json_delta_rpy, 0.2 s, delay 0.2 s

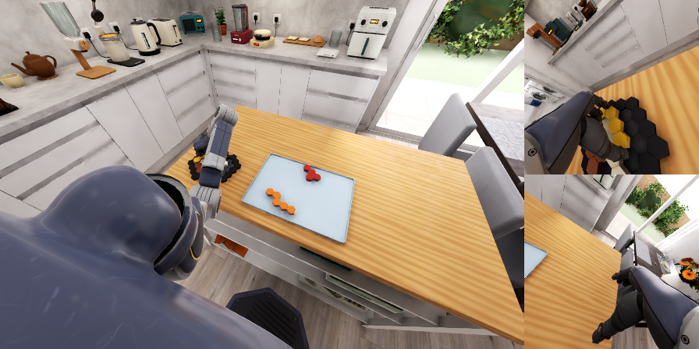R 514 -268 1156, 0 0 -100, 100 0 0, 96, tips 15 -12 123, 21 106 124, 4 106 125, -13 107 122, -28 104 102. L 421 570 892, -3 -1 -100, 51 -86 -1, 57, tips 15 1 125, 15 -98 126, 6 -45 63, -10 -43 56, -22 -41 51. Base. Head 35 50. Camera 97 45 1435, 53 37 -76, 58 -82 0

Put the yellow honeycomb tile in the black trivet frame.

{"left": {"position": {"x": -0.2, "y": 1.1, "z": -1.5}, "grip": 0.44}}
